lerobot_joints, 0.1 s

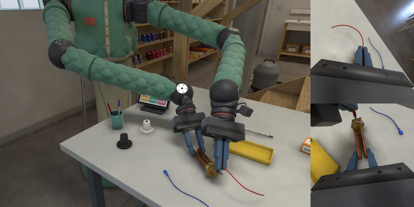R joints 73 -16 -97 56 -152 60 77, 883 453 818, 73 20 -66, 26 -96 0, 27. L joints 67 56 -77 80 -113 36 36, 1005 489 863, 70 -17 -69, 1 -97 25, 4. Torso joints 665. Camera 1452 306 1253, -90 2 -43, 2 100 1
{"right_j1.pos": 73.1, "right_j2.pos": -16.2, "right_j3.pos": -96.6, "right_j4.pos": 56.2, "right_j5.pos": -151.5, "right_j6.pos": 59.9, "right_j7.pos": 77.3, "right_grip.pos": 24, "left_j1.pos": 67.4, "left_j2.pos": 56.3, "left_j3.pos": -76.8, "left_j4.pos": 79.6, "left_j5.pos": -113.2, "left_j6.pos": 36.2, "left_j7.pos": 35.7, "left_grip.pos": 3, "t1.pos": 665.2}

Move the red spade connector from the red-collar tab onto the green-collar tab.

{"right_j1.pos": 73.1, "right_j2.pos": -16.2, "right_j3.pos": -96.4, "right_j4.pos": 56.1, "right_j5.pos": -150.9, "right_j6.pos": 60.0, "right_j7.pos": 76.9, "right_grip.pos": 40, "left_j1.pos": 67.3, "left_j2.pos": 56.2, "left_j3.pos": -76.8, "left_j4.pos": 79.4, "left_j5.pos": -113.2, "left_j6.pos": 36.1, "left_j7.pos": 35.7, "left_grip.pos": 20, "t1.pos": 665.4}
